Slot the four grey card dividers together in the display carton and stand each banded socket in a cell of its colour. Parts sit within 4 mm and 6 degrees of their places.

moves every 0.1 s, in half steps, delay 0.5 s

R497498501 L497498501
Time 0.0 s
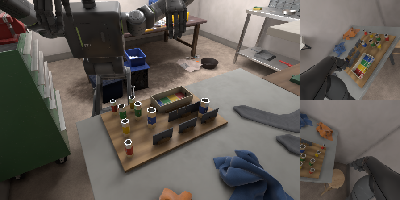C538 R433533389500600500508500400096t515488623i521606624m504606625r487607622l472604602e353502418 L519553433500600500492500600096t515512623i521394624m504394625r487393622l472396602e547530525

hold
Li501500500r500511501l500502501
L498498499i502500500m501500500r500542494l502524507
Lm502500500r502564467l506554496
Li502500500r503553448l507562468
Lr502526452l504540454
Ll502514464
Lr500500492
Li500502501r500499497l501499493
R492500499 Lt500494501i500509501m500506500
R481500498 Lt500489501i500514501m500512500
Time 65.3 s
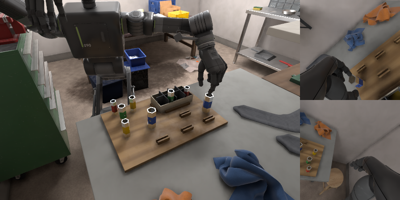C538 R428533388500600500508500400096t515488623i521606624m504606625r487607622l472604602e348503419 L552589379500600501461499592023t515480624i516427626m506456573r490459566l479461559e561560474

L499512502
L499524502
L497530501
L497528501500498500500
L497518503
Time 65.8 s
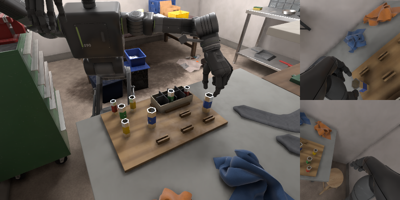C538 R428533388500600500508500400096t515488623i521606624m504606625r487607622l472604602e348503419 L553589377500600500462500592023t515480624i516427626m506456574r490459566l478461560e561560475

hold
hold
hold
Lt500495500i499505500
hold
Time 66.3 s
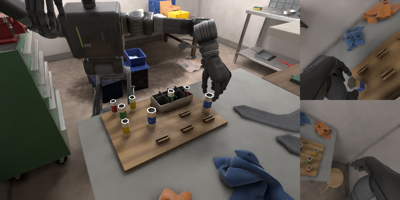C538 R428533388500600500508500400096t515488623i521606624m504606625r487607622l472604602e348503419 L553596377500600500461500592023t515480624i516427626m506456574r490459566l478461560e561561476

Li500505500
Lt500496500i500506500
Lt500497500i500506500
Lt500497500i500506500
Lt500499500i500504499
Lt500494499i501507498m500500499r500500499l500500499
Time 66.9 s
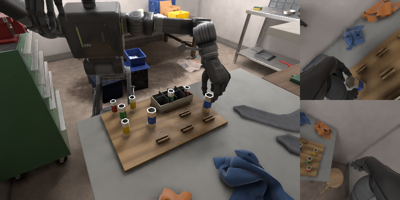C538 R428533388500600500508500400096t515488623i521606624m504606625r487607622l472604602e348503419 L553596377500600500461500592017t515475624i515431626m506456574r490459566l478461560e561561476

Lt501489497i502511496m500500497r500500497l501500497
Lt501488497
L497488501t501487497i501512497m500500497r500500497
L497470501i501512497m500500497r500500497l501499497
L493444501m500500497
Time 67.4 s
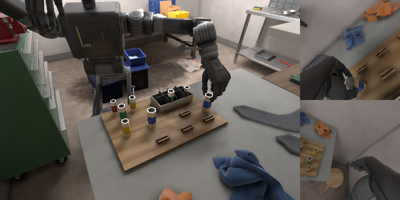C538 R428533388500600500508500400096t515488623i521606624m504606625r487607622l472604602e348503419 L553596377500600500461500592014t515474625i515435626m506456574r490459565l478461559e561561476

L483418503m500500497r500500497
L459412504498498499500m500500497r500500497l500500498
L431422507500496500500
L409442508500494500500m500500497r500499497l500500498
L397456509500494500500
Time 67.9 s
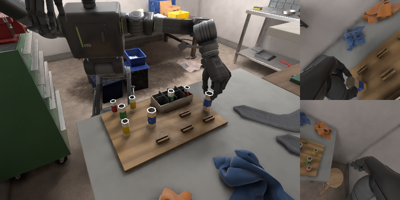C538 R428533388500600500508500400096t515488623i521606624m504606625r487607622l472604602e348503419 L552589377500600500461500592013t515473624i515435626m506456569r490460561l479460555e561560475

L395466510500494500500m500500497l500499499e481494439
L392468511502494501500e477490433
L395474510m500499498r499499499l500499499
L400488508500496500500
L420506508500496500500
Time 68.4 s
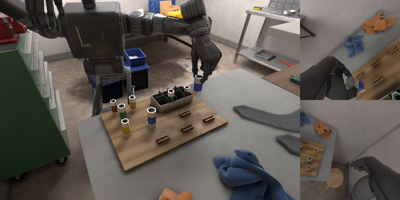C538 R428533388500600500508500400096t515488623i521606624m504606625r487607622l472604602e348503419 L536575378500600500458500591013t515473624i515435626m506456565r491459557l479460552e559560464

L454524506
L483526503
L497514503
hold
hold
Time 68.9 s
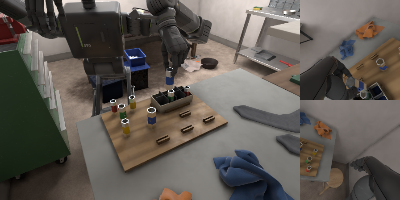C538 R428533388500600500508500400096t515488623i521606624m504606625r487607622l472604602e348503419 L511571380500600499454500589013t515473624i515435626m506455562r490458556l479459551e553559449

hold
hold
L498512499
L498530499500498500500
L500550500
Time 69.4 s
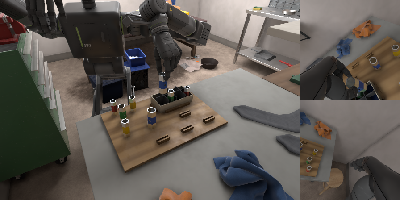C538 R428533388500600500508500400096t515488623i521606624m504606625r487607622l472604602e348503419 L510575381500600500453500588013t515473624i515435626m506455562r490458556l478459551e553560449

L499558502
L499562502
L497558503
L497546503
L497532501
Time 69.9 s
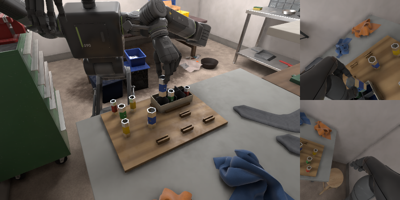C538 R428533388500600500508500400096t515488623i521606624m504606625r487607622l472604602e348503419 L510581380500600500453500588013t515473624i515435626m506455562r490458556l478459551e553562450

L499514502e502498505
hold
hold
hold
Lt500491498i501509498r500499500
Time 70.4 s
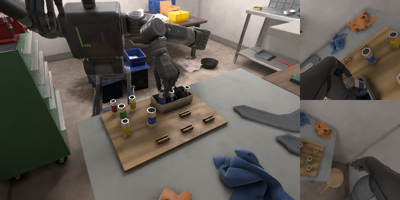C538 R428533388500600500508500400096t515488623i521606624m504606625r487607622l472604602e348503419 L510595380500600500453500588013t515473624i515435626m506455562r490458556l478459551e554567453

L497496501t500497499i500503499
Lt500501500i500499500r500501500
Lt500501500i500499500r500501500
Lt500502500i500498500
Lt500502500i500498500
Lt500506500i500494500m500500502r500500501l500501501
L499494502t500504500m500501506r500501502l501502503
L497478501r500501506l500502505
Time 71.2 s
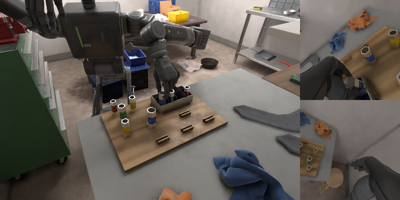C538 R428533388500600500508500400096t515488623i521606624m504606625r487607622l472604602e348503419 L510595380500600500453500588016t515475624i515433626m506455562r490458556l479459551e555566454

L493460497m500500506r500501505
L473448477m500500506
L453450453r500500502l501500502
L432470432501498498500m500501504r500500502
L422496424m500500502r500500502l501500502
L421514421m500500501r500500502l500500502
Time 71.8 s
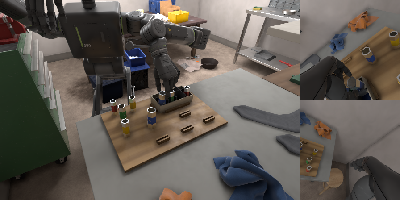C538 R428533388500600500508500400096t515488623i521606624m504606625r487607622l472604602e348503419 L509591380500600500453500588023t515480624i515427626m506456568r490460561l478461555e554565452

L421516421498498499500r500500502e427502423
L424516424r500500502e427498432
L425516427497498501500l500500501
L440514443497498501500
L459508460
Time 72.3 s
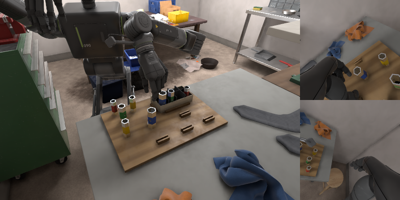C538 R427533388500600500508500400096t515488623i521606624m504606625r487607622l472604602e348503419 L494587363500600501452499588023t515480624i515427626m506456574r490460564l479461558e540566431

L480502480
hold
hold
L498498504
hold
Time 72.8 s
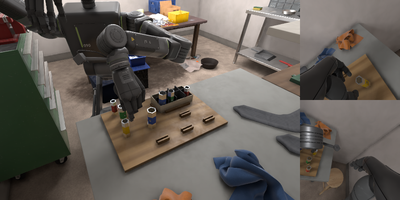C538 R427533388500600500508500400096t515488623i521606624m504606625r487607622l472604602e349503419 L478591347500600500451500587023t515480624i515427626m506456574r490460566l478461560e524566418

L497504501
L499518502
L499530502
L501534503
L499524502
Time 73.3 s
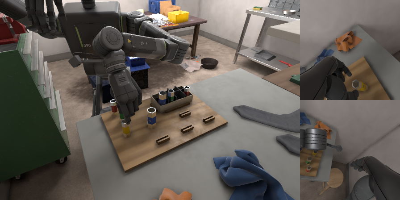C538 R428533388500600500508500400096t515488623i521606624m504606625r487607622l472604602e349503419 L477591346500600500450500587023t515480624i515427626m506456574r490460566l478461560e523566417

L499510502
hold
hold
hold
hold
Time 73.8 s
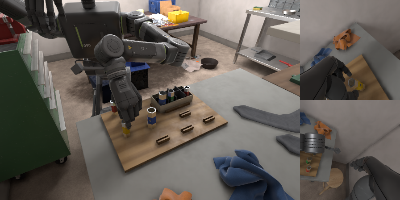C538 R428533388500600500508500400096t515488623i521606624m504606625r487607622l472604602e349503419 L477597346500600500451500587023t515480624i515427626m506456574r490460566l478461560e523569418

hold
L501496503
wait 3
Lt500495500i500507500
hold
Lt500495500i500507499
Lt500496500i500507499
